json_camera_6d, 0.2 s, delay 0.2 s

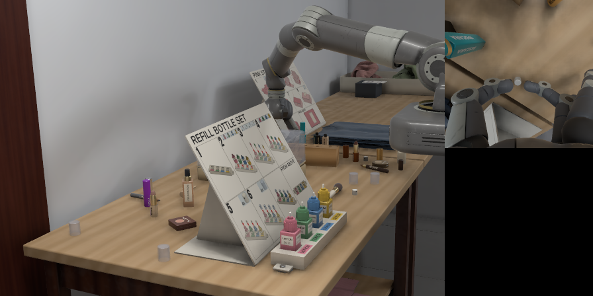R 190 -4 2216, 2 97 23, -98 6 -17, 19, tips 0 -23 158, 30 125 157, 0 20 160, -30 120 161. Base. Camera 543, -3 -97 -24
{"arm": {"position": [0.190, -0.004, 2.216], "rotation": [0.178, 0.225, -0.958, -0.984, 0.063, -0.168], "gripper": 0.019, "thumb": [0.000, -0.023, 0.158], "index": [0.030, 0.125, 0.157], "middle": [0.000, 0.020, 0.160], "ring": [-0.030, 0.120, 0.161]}, "base": [0.000, 0.000, 0.000]}

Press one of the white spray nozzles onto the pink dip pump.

{"arm": {"position": [0.190, -0.001, 2.217], "rotation": [0.178, 0.226, -0.958, -0.984, 0.063, -0.168], "gripper": 0.015, "thumb": [0.000, -0.021, 0.157], "index": [0.030, 0.124, 0.158], "middle": [0.000, 0.016, 0.159], "ring": [-0.030, 0.124, 0.158]}, "base": [0.000, 0.000, 0.000]}
